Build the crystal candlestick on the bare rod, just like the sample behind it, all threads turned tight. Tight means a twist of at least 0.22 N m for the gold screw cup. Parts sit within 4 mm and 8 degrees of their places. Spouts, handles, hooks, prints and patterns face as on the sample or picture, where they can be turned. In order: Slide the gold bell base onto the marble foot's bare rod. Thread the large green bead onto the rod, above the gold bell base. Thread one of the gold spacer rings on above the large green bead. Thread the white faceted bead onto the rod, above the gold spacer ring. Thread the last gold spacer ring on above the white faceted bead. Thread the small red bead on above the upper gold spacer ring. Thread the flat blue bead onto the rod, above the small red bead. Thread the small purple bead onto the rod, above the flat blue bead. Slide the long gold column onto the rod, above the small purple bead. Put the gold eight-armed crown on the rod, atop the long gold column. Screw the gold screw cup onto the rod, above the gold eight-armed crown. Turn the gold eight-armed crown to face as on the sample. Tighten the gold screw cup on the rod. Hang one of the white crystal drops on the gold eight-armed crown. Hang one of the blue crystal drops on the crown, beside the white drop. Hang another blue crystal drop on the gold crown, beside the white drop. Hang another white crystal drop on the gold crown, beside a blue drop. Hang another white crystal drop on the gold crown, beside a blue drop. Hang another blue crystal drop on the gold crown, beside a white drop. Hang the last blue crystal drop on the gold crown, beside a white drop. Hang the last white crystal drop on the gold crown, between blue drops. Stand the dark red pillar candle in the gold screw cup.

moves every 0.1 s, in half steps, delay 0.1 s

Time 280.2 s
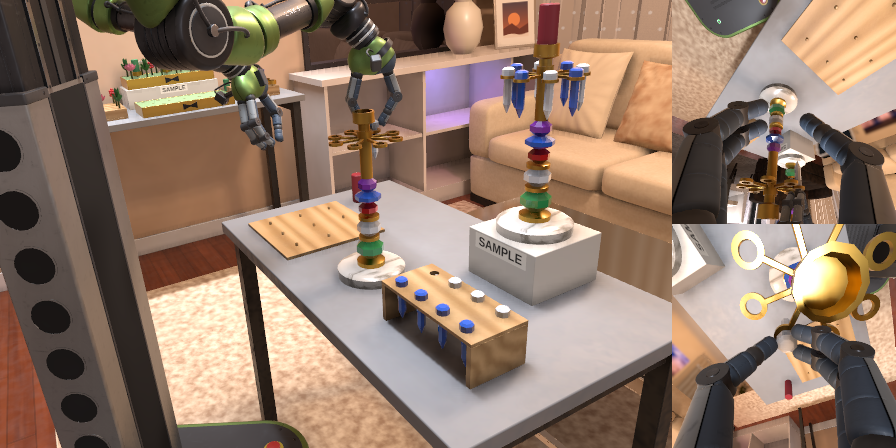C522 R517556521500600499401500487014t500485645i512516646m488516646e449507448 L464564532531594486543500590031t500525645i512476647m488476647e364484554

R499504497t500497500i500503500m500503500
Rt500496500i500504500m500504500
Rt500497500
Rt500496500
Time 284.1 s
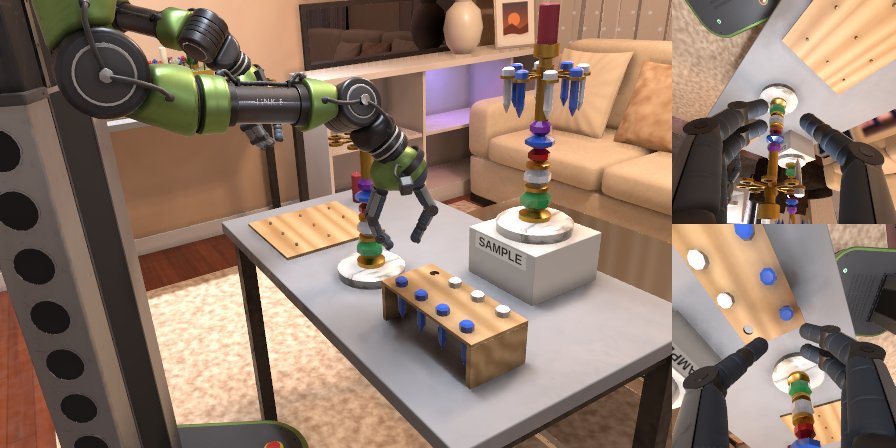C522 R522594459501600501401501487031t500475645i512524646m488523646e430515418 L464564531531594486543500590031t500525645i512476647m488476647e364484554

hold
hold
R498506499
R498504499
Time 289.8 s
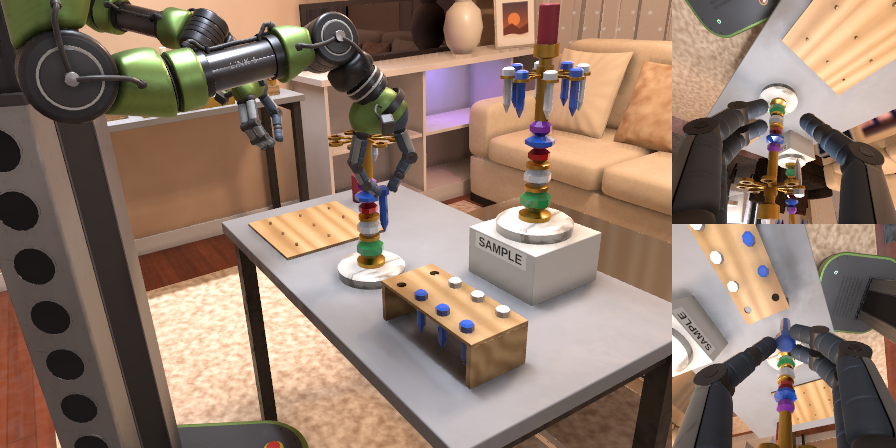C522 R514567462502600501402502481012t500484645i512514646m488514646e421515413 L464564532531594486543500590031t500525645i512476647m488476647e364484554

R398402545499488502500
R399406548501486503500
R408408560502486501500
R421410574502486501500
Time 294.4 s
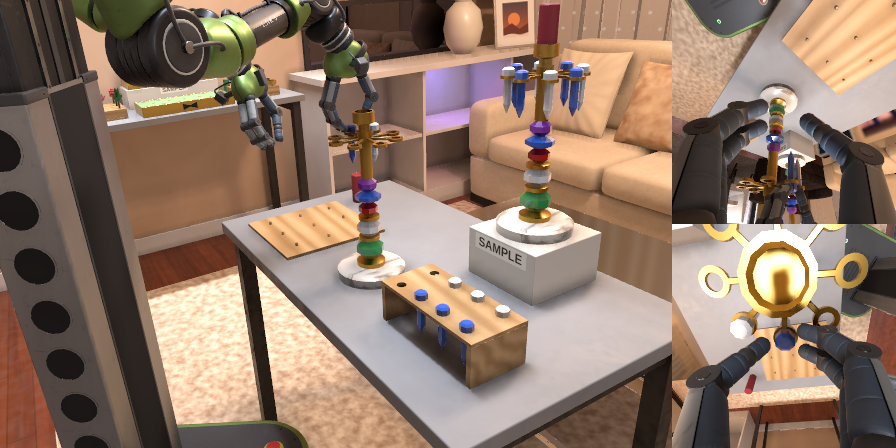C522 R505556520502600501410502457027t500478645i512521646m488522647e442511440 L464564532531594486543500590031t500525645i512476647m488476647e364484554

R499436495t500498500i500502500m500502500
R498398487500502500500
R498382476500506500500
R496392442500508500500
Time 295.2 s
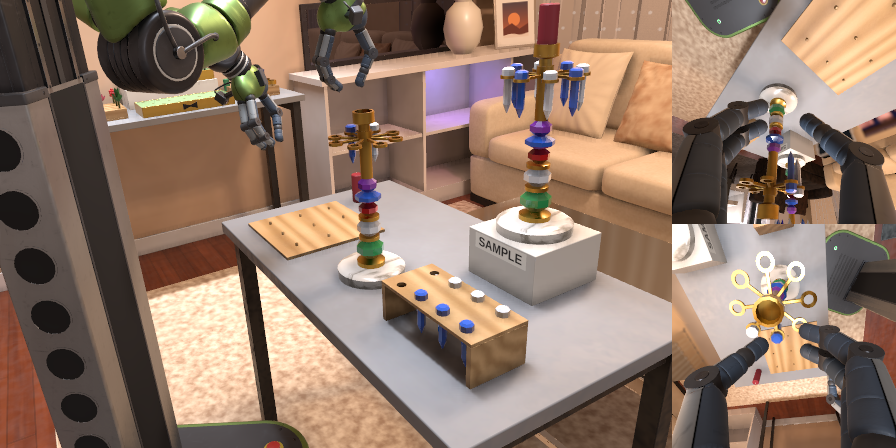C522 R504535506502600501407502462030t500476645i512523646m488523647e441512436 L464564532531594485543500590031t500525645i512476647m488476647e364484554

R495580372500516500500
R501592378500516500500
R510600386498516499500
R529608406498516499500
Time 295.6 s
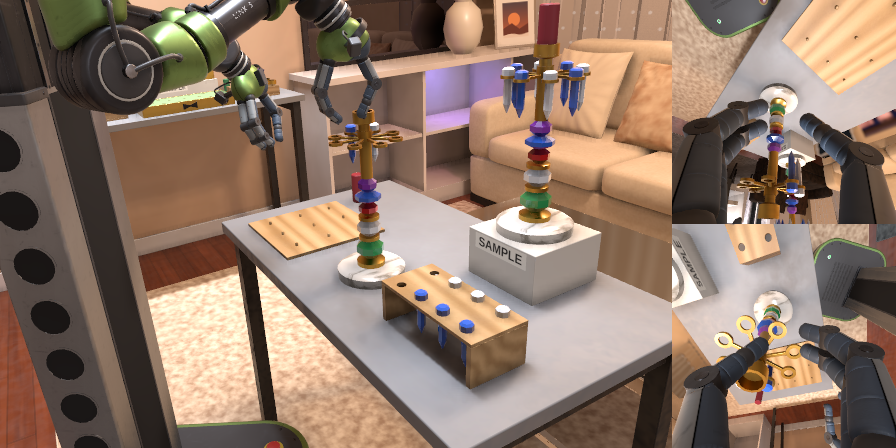C522 R504547487501600501405501470030t500476645i512523646m488523647e431515421 L464564531531594485543500590031t500525645i512476647m488476647e364484554

R546616423498516499500
R563618430500516500500
R570616427501516498500
R568608417501514498500
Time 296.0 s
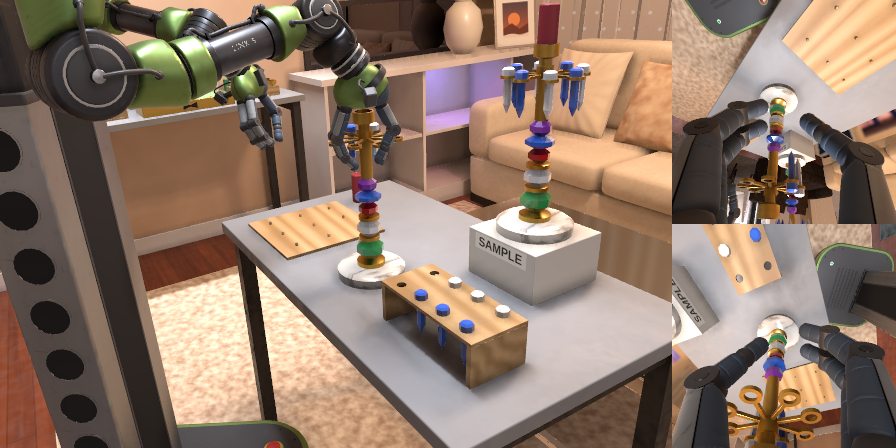C522 R511564474501600501402501479030t500476645i512523646m488523647e426515416 L464564532531594486543500590031t500525645i512476647m488476647e364484554

R564602405499514497500
R559598398499514497500
R556596394499514497500
R549594402498512499500
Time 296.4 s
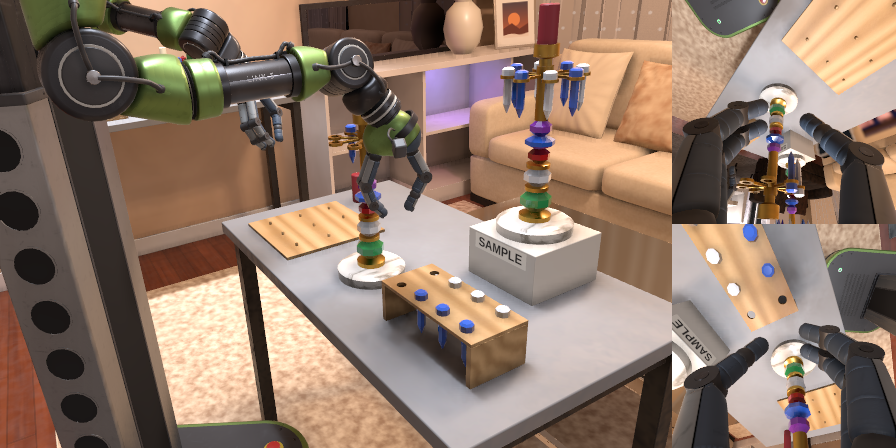C522 R521580460501600501401501486030t500476645i512523646m488523647e427515417 L464564532531594486543500590031t500525645i512476647m488476647e364484554

R542592415500510500500
R530582439
R520568461
R509546480499502497500
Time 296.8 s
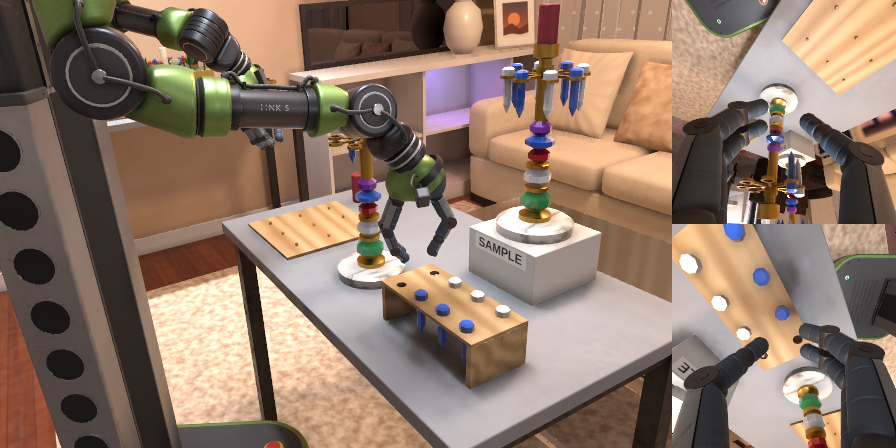C522 R528594447501600501400501491030t500476645i512523646m488523647e431515418 L464564531531594486543500590031t500525645i512476647m488476647e364484554

hold
hold
hold
hold
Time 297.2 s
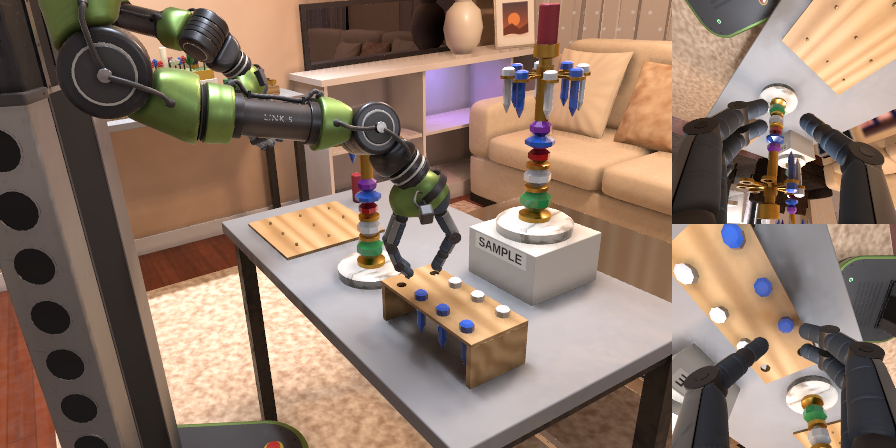C522 R528598445502600500400502492030t500476645i512523646m488523647e432515419 L464564532531594486543500590031t500525645i512476647m488476647e364484554

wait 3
R500502500
hold
hold
R500520500
R500536500
R500548500
R500552500
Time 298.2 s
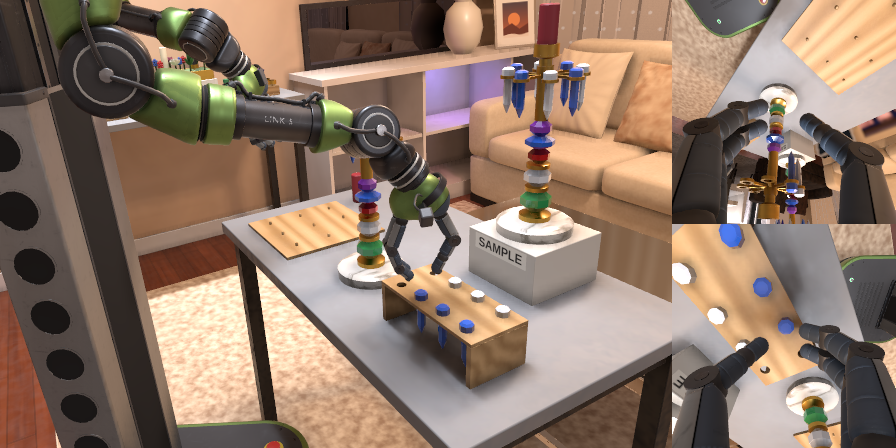C522 R528600446502600500400502492030t500476645i512523646m488523647e433515419 L464564532531594486543500590031t500525645i512476647m488476647e364484554

R498546499
R498538499
R500528500
R500522500500500500500
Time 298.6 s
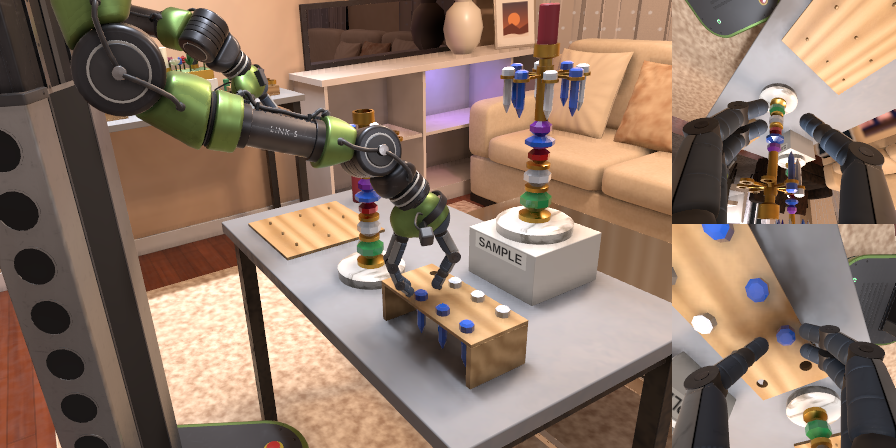C522 R528607446502600500400502492030t500476645i512523646m488523647e436515420 L464564532531594486543500590031t500525645i512476647m488476647e364484554

R498514499
hold
hold
Rt500504500i500496500m500496500
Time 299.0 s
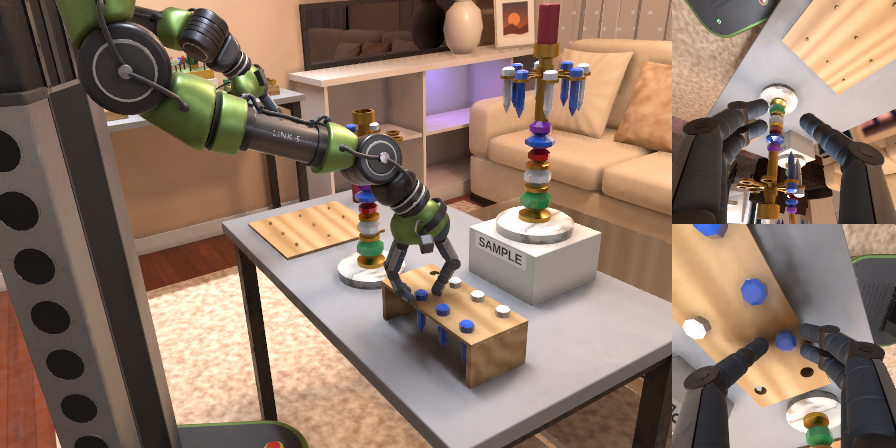C522 R528610446502600500400502492030t500476645i512523646m488523647e438515420 L464564532531594486543500590031t500525645i512476647m488476647e364484554

Ri500495500m500495500
R500504500t500504500
Rt500504500i500495500m500495500
Rt500504500i500495500m500495500
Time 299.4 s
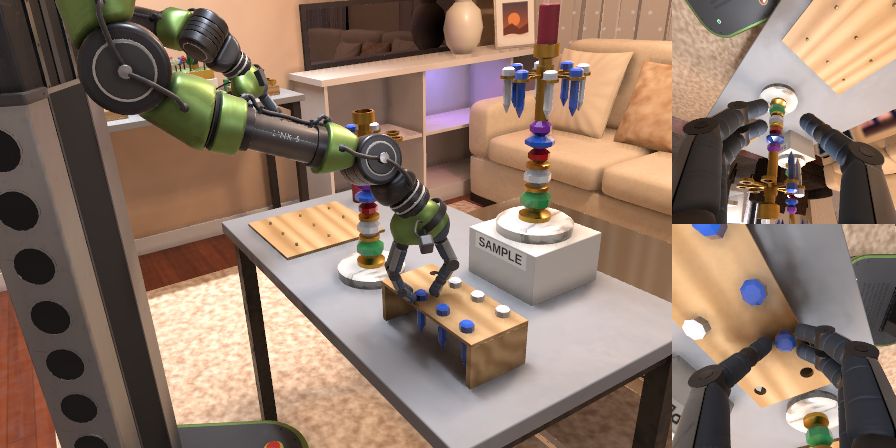C522 R528610446502600500400502492022t500480645i512519646m488519647e438515420 L464564532531594486543500590031t500525645i512476647m488476647e364484554

Rt500504500i500495500m500495500
Rt500504500i500495500m500495500
Rt500499500i500501500m500495500
Rt500501500i500499500m500499500
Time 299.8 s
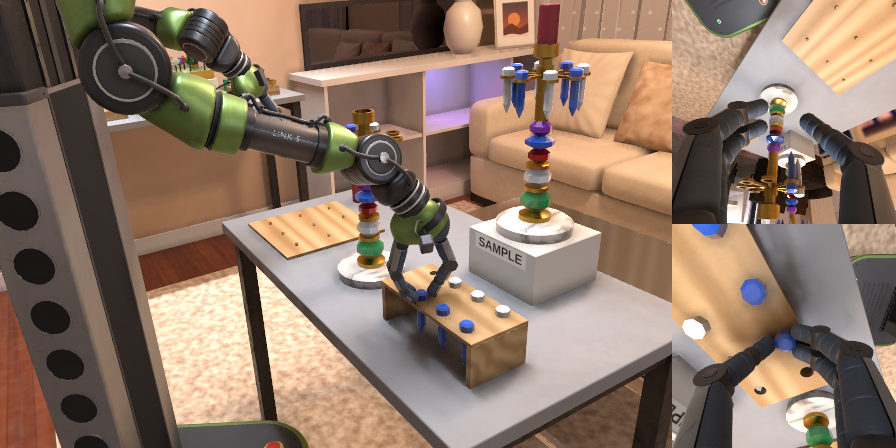C522 R528610446502600500400502492015t500483646i512515647m488515647e438515420 L464564532531594486543500590031t500525645i512476647m488476647e364484554

Rt500505498i500496498m500497498
Rt500510496i500493497m500495497
Rt500512495i500492497m500493497
Rt500510496
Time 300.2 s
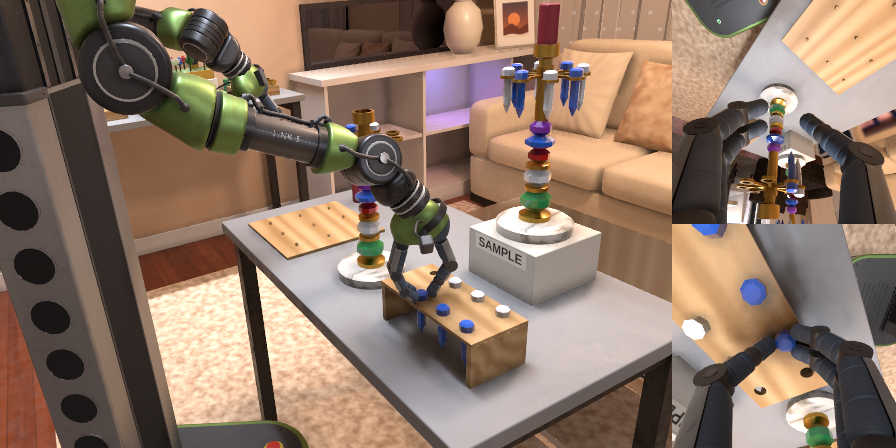C522 R528610446502600500400502492013t500484645i512515646m488514646e438515420 L464564532531594486543500590031t500525645i512476647m488476647e364484554

Ri500492498m500493498
hold
hold
R498480499
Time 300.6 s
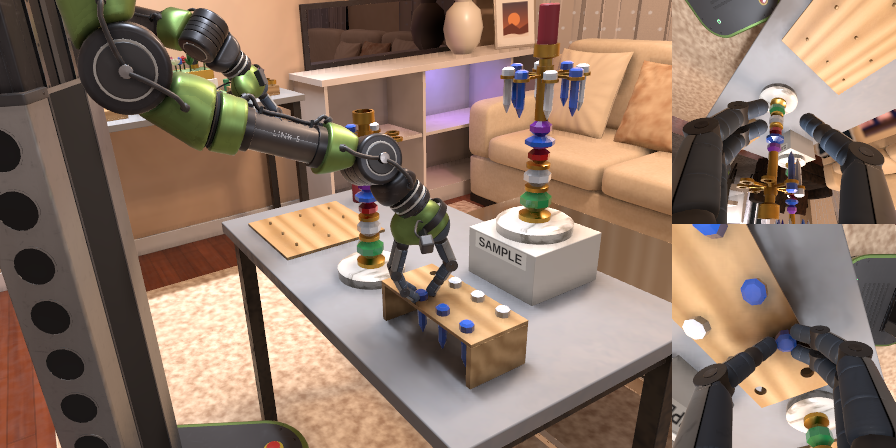C522 R528610446502600500400502492013t500485644i512515646m488514646e438515420 L464564532531594486543500590031t500525645i512476647m488476647e364484554

R498452499
R498416499
R498388499
R499368502500504500500
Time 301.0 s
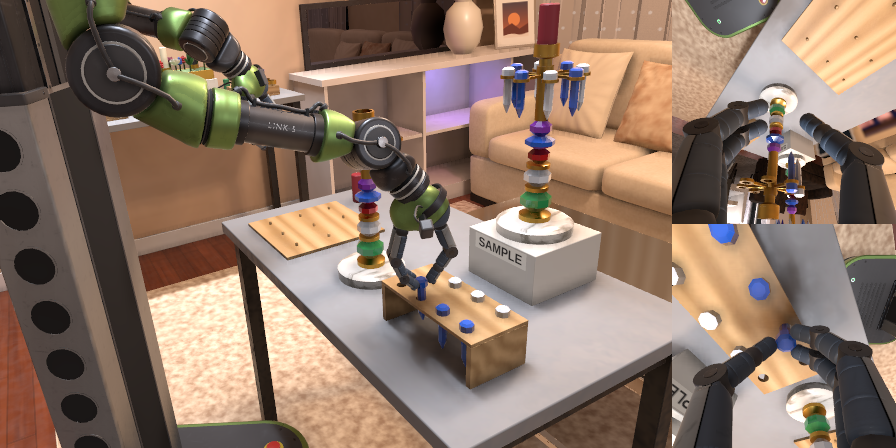C522 R528602446502600500400502492013t500485644i512515647m488514646e435515419 L464564532531594486543500590031t500525645i512476647m488476647e364484554

R499358506500510500500
R496356519500516500500
R495360532500522500500
R492366551499526502500
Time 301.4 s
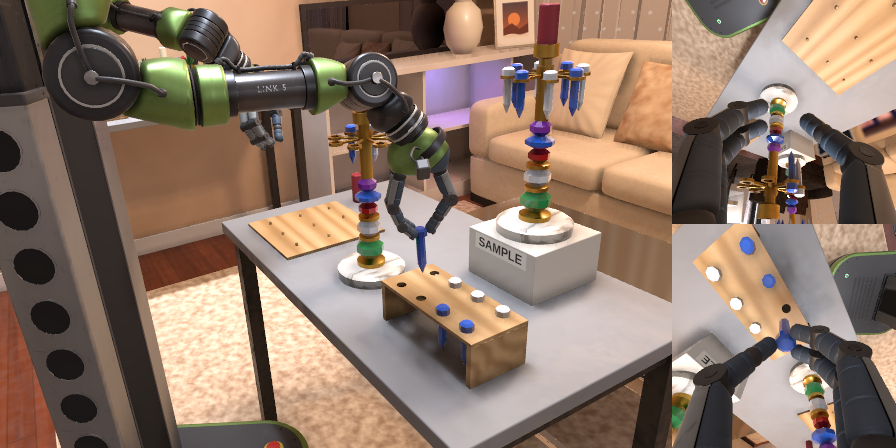C522 R528579447502600500400502497012t500485644i512515647m488514646e429515418 L464564531531594486543500590031t500525645i512476647m488476647e364484554

R489374567501528503500
R488384585502530501500
R488392597500532500500
R488400606500532500500
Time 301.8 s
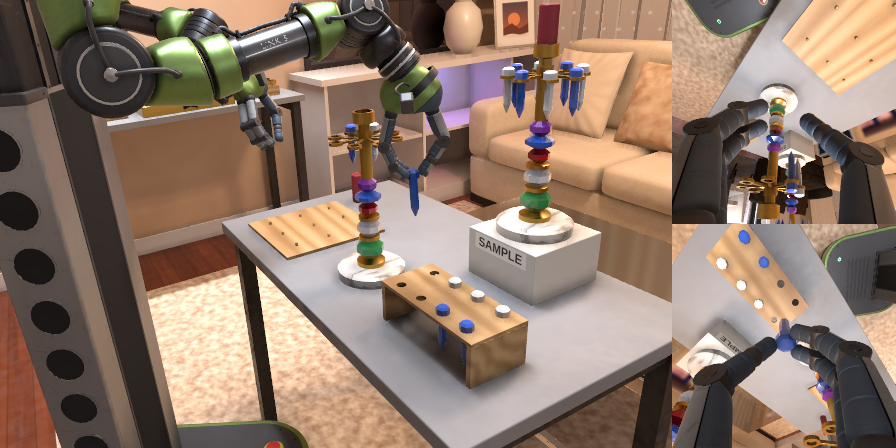C522 R527560458502600500401502512012t500485644i512515647m488514646e432515419 L464564531531594486543500590031t500525645i512476647m488476647e364484554

R488406613500532500500
R492410618502532501500
R498416621501534503500
R512426624499532502500
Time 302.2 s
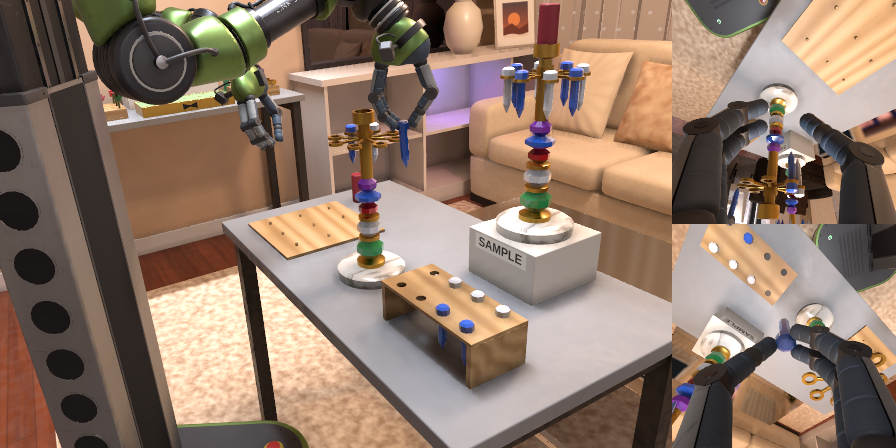C522 R526545475502600500404502529012t500485644i512515647m488514646e441514427 L464564532531594486543500590031t500525645i512476647m488476647e364484554

R524438627499532502500
R538456630500530500500
R539474629500528500500
R511490617500526500500
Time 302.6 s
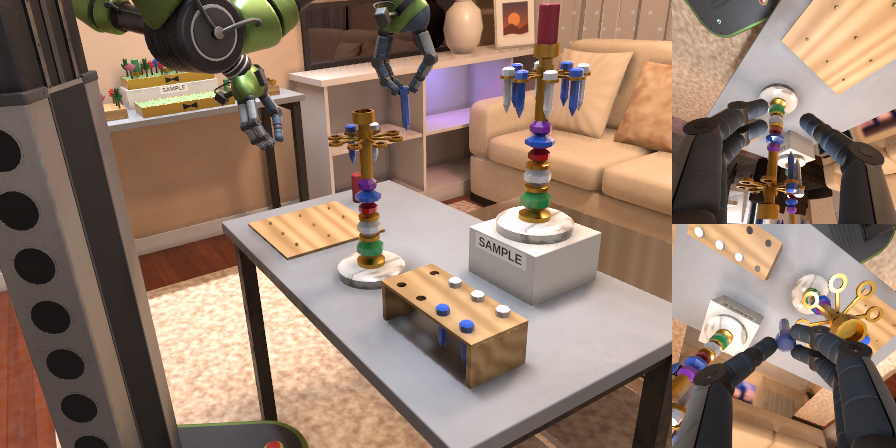C522 R530535496501600499411502545012t500485644i512515647m488514646e454508443 L464564532531594486543500590031t500525645i512476647m488476647e364484554

R477502597502522501500t500508497i500491496
R457514567503516499500
R456522541
R467520521501504498500
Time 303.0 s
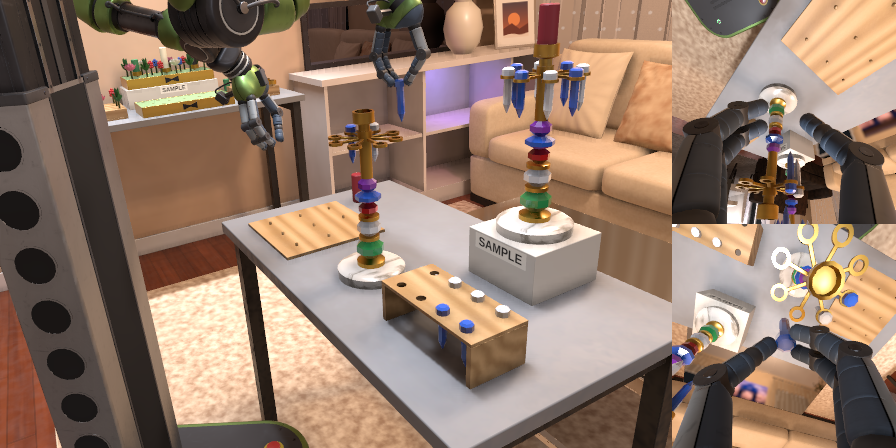C522 R528536511501600499417502555012t500484644i512514646m488514646e459501455 L464564532531594485543500590031t500525645i512476647m488476647e364484555

R482514508
hold
hold
hold
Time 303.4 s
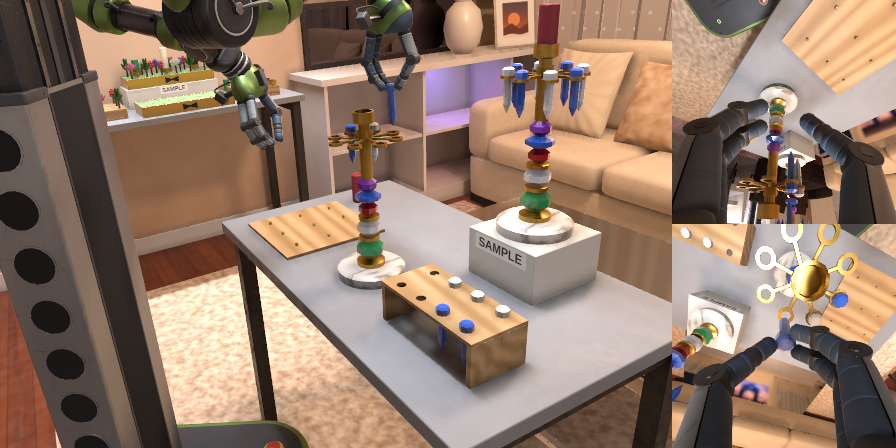C522 R525538513502600499417502556012t500484644i512514646m488514646e458501456 L464564532531594486543500590031t500525645i512476647m488476647e364484555

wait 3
R498500496
hold
R498500496
hold
hold
R499506497502500504500
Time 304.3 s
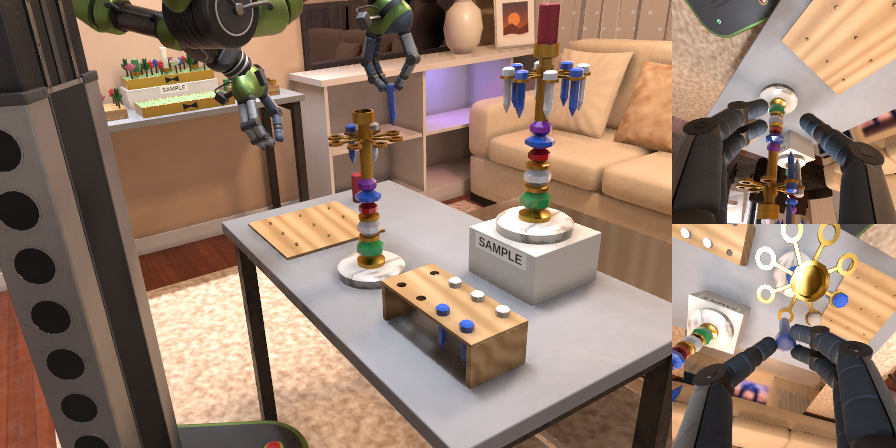C522 R525537513502600499417502556012t500484644i512514646m488514646e458501456 L464564532531594485543500590031t500525645i512476647m488476647e364484554

R500514496504500505500
R502530497504500505500
R499548497
R499566497
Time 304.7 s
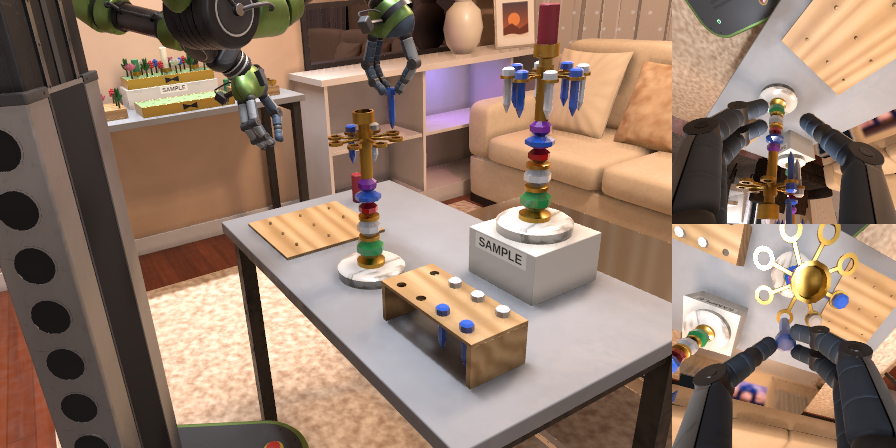C522 R525540512500600501417499556012t500484644i512514646m488514646e458502455 L464564532531594486543500590031t500525645i512476647m488476647e364484554

R498576499
R498572499
R498562499
R498546499
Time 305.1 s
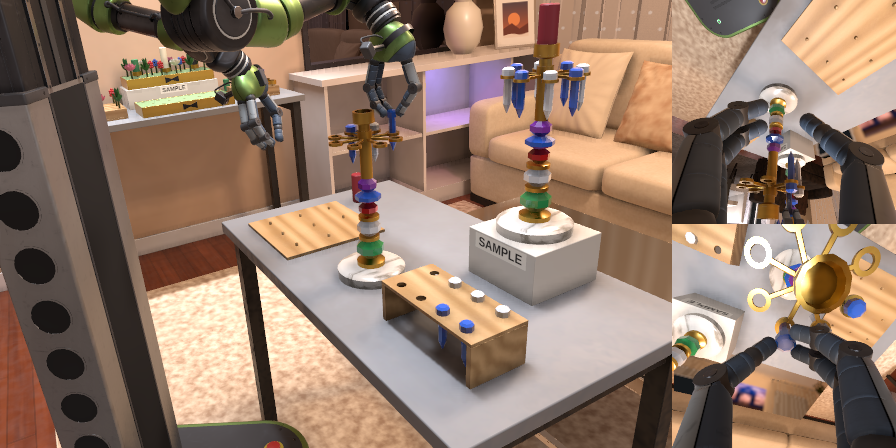C522 R525551512499600501417499556012t500484644i512514646m488514646e457502454 L464564532531594486543500590031t500525645i512476647m488476647e364484554

R498534499t500506498i500494498m500494498
R499522497t500502499i500498499m500498499
Rt500499500i500501500m500501500
Rt500498500i500502500m500502500
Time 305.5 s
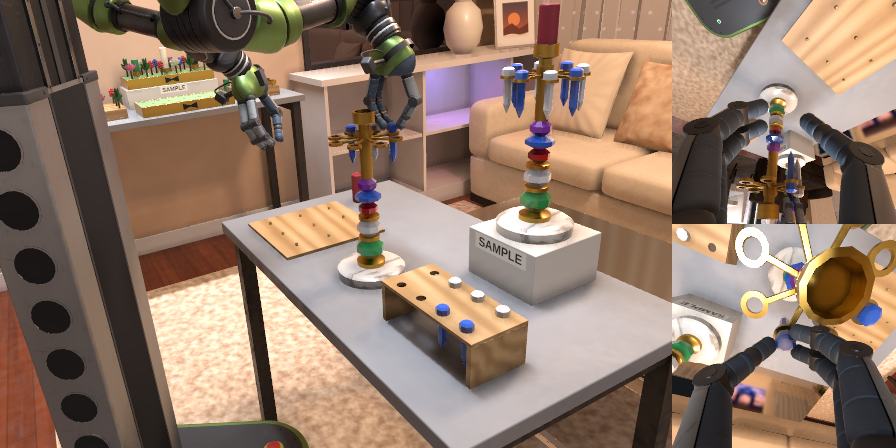C522 R525556512499600501417499556014t500483645i512515646m488514646e457502454 L464564532531594486543500590031t500525645i512476647m488476647e364484554

Rt500497500i500503500m500504500
Rt500496500i500504500m500504500
Rt500497500
Ri500503500m500504500
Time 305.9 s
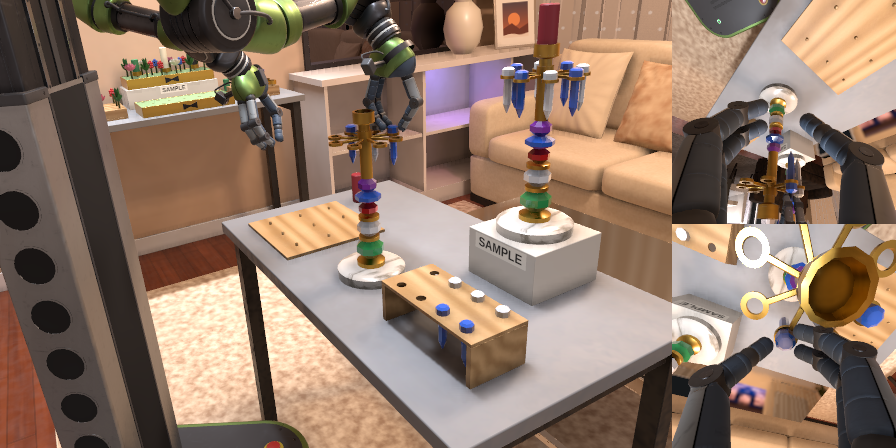C522 R525556512499600501417499556021t500480645i512518646m488518646e457503454 L464564532531594486543500590031t500525645i512476647m488476647e364484554

Ri500502500
Rt500499500i500502500
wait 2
R498470499
R502444492t500497500i500502500m500503500
R520442465500494500500
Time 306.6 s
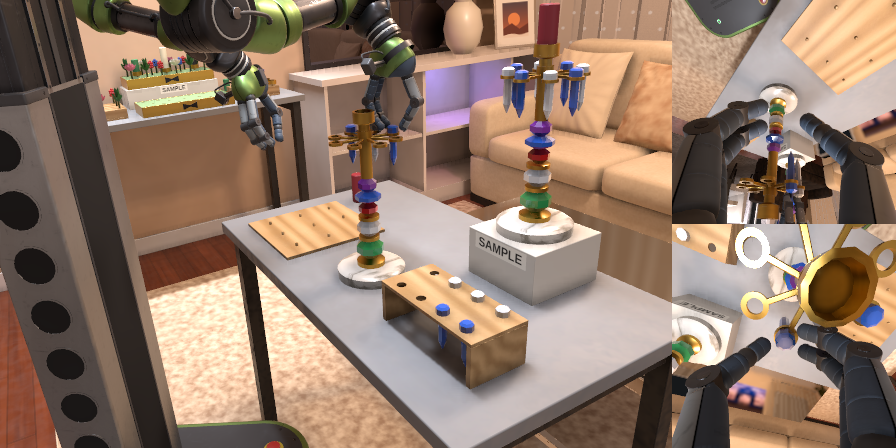C522 R525556512499600501417499556026t500478645i512521646m488521646e457503454 L464564532531594486543500590031t500525645i512476647m488476647e364484554

R542466432500486500500
R558504402500476500500m500501500
R566534385500470500500
R561560381499464497500
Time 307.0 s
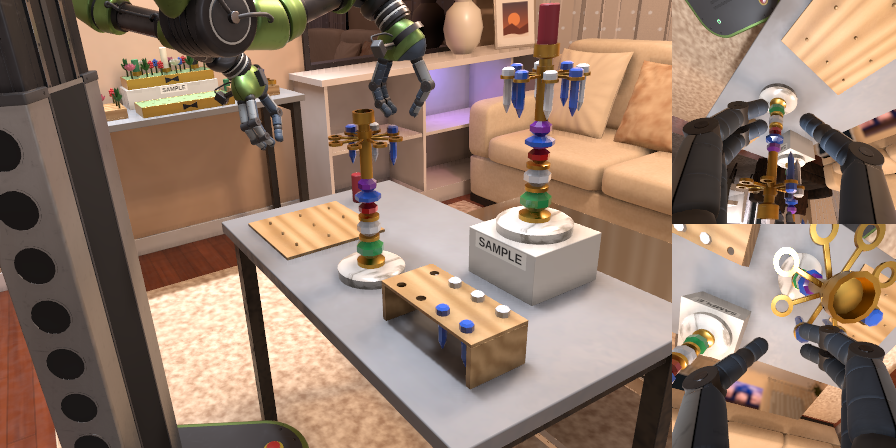C522 R530549505499600501414499551031t500475645i512523646m488524646e457504450 L464564532531594485543500590031t500525645i512476647m488476647e364484555

R552578380499460497500
R542590383499458497500
R533598385500458496500
R525604388500458496500
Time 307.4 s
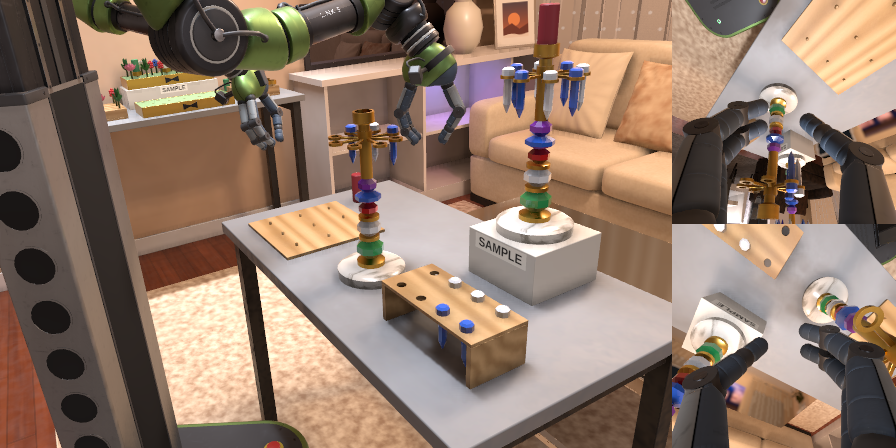C522 R539559486499600500405499533031t500475645i512523646m488524646e455509439 L464564532531594485543500590031t500525645i512476647m488476647e364484554

R521608390500460496500
R516610392500460496500
R511612396500462496500
R504612405499466497500
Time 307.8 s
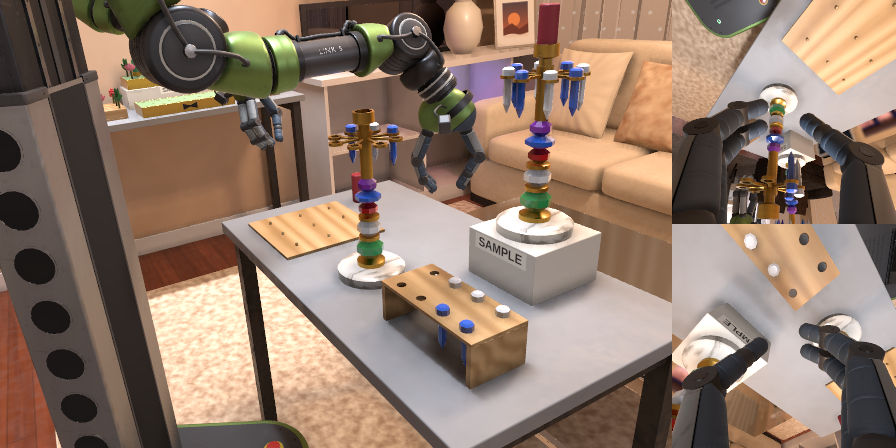C522 R543576469500600500401500511031t500475645i512523646m488524646e450512430 L464564532531594485543500590031t500525645i512476647m488476647e364484554

R500606419499472497500
R499592442499482497500
R499574462
R499548481
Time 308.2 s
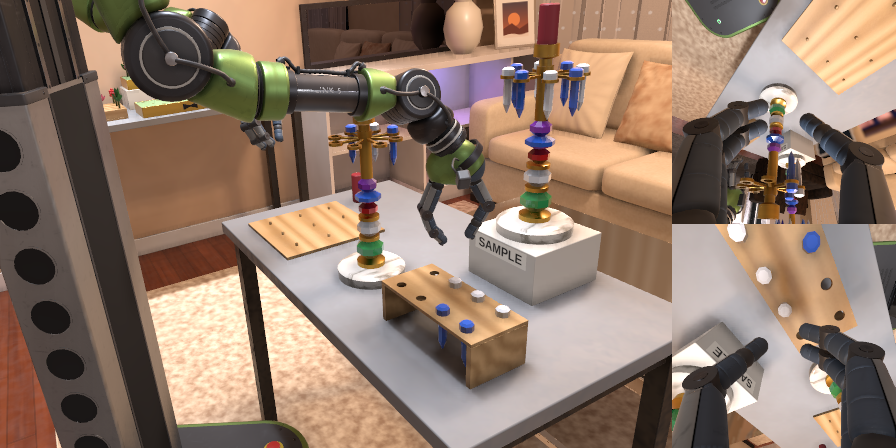C522 R544592456501600500400501494031t500475645i512523646m488524646e449512425 L464564531531594486543500590031t500525645i512476647m488476647e364484554

R498526492
hold
hold
hold
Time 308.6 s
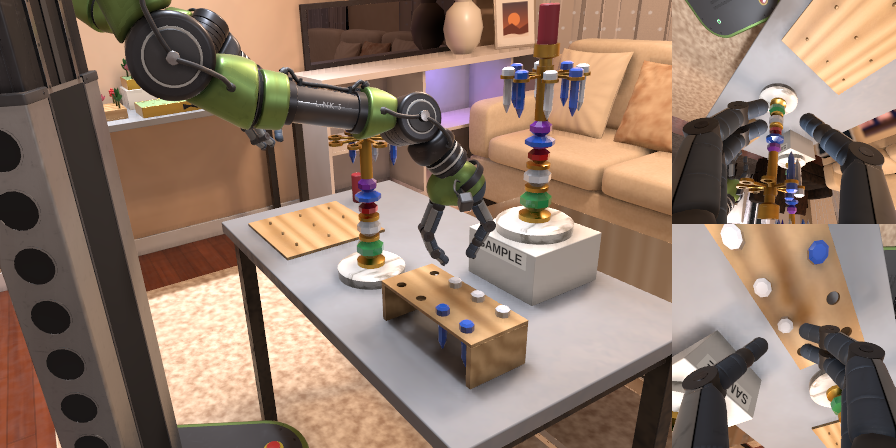C522 R544598454502600500400502493031t500475645i512523646m488524646e449512425 L464564532531594486543500590031t500525645i512476647m488476647e364484554

hold
hold
R500502500
R502504501
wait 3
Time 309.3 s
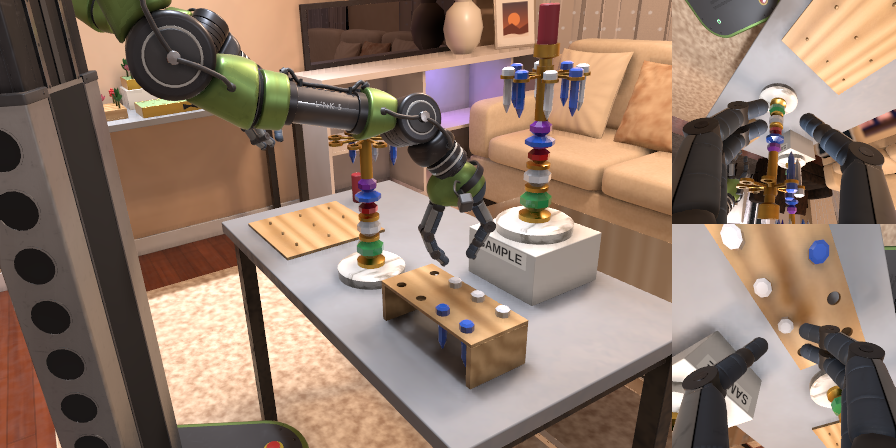C522 R544598454502600500400502493031t500475645i512523646m488524646e450512425 L464564532531594486543500590031t500525645i512476647m488476647e364484554

hold
R498518499500498500500
R498534499
R498548499
R500550500
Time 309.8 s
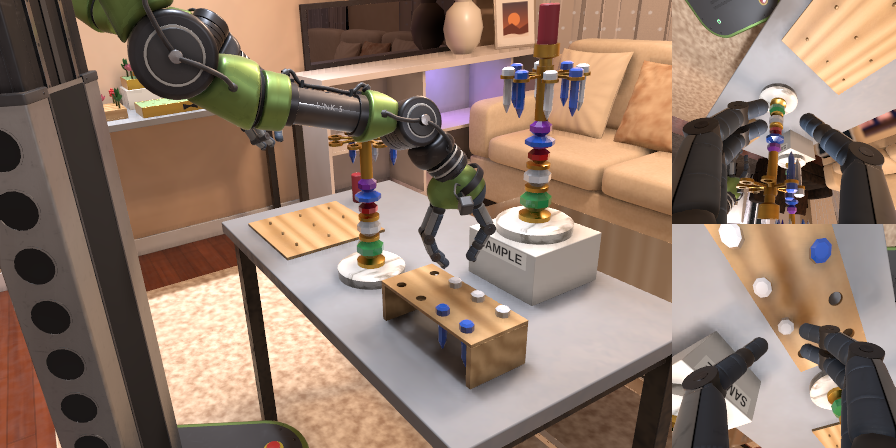C522 R544600454502600500400502492031t500475645i512523646m488524646e451512425 L464564532531594486543500590031t500525645i512476647m488476647e364484554

R500546500
R498538499
R498528499
R500520500
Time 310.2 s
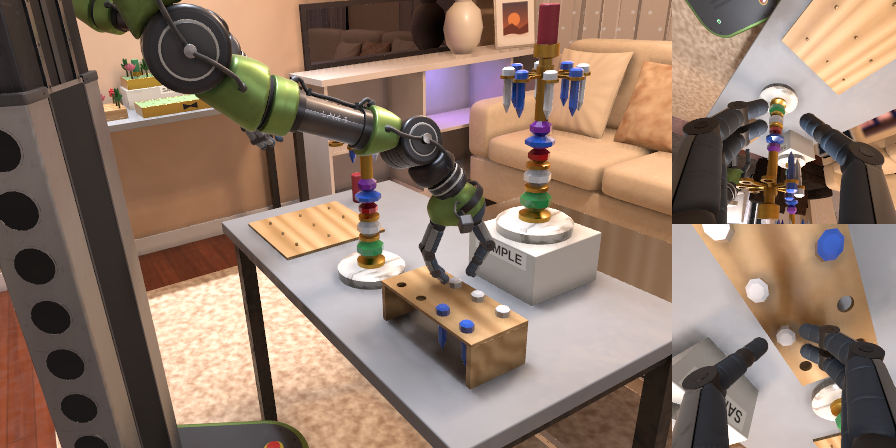C522 R544607454501600500400501492031t500475645i512523646m488524646e454511427 L464564532531594486543500590031t500525645i512476647m488476647e364484554

hold
hold
hold
R498504499t500503500i500496500m500496500
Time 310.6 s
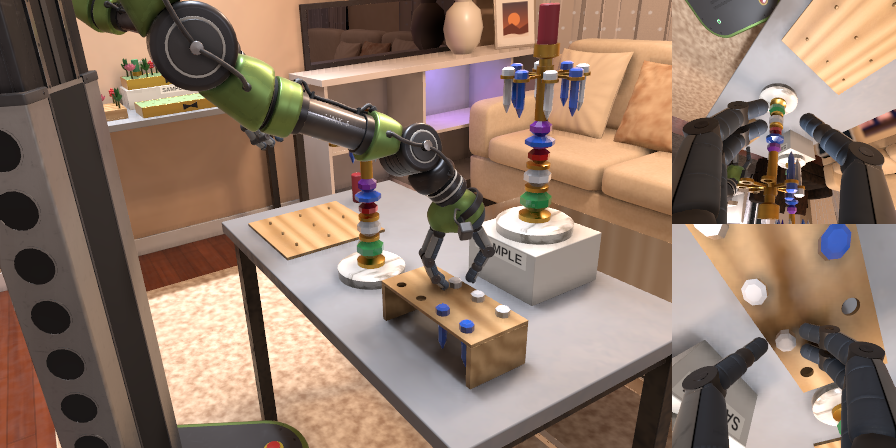C522 R544609454502600500400502492031t500475645i512523646m488524646e456510427 L464564532531594486543500590031t500525645i512476647m488476647e364484554

hold
R498504499t500503500i500495500m500496500
Rt500503501i500495500m500496500
Rt500503501i500495500m500496500
Rt500504500i500495500m500496500
